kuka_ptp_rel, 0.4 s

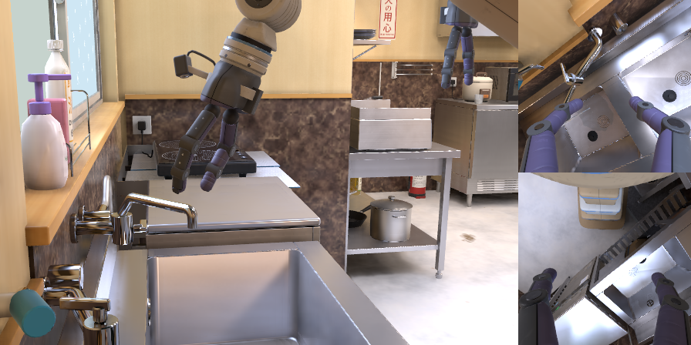R joints 153 -19 -106 71 -74 67 91, 282 36 1208, 0 0 -100, 0 100 0, 126, tips 0 -74 146, 0 74 147. L joints 130 9 111 83 50 24 -88, 423 628 1098, 27 27 -92, 27 -94 -20, 63, tips 0 42 147, 0 -38 147. Torso joints 522. Camera -36 1153 1250, 56 -81 -20, -82 -57 1

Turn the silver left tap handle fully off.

R: PTP_REL {A1 -0.03, A2 0.13, A3 0.10, A4 0.14, A5 -0.04, A6 -0.10, A7 0.03}
L: PTP_REL {A1 -8.41, A2 10.02, A3 2.21, A4 -9.54, A5 -7.13, A6 -11.22, A7 4.22}
L: GRIP(42.7)
L: SET_thumb({thumb_x 0.0, thumb_y -5.1, thumb_z -1.2})
L: SET_index({index_x 0.0, index_y 6.8, index_z -1.2})
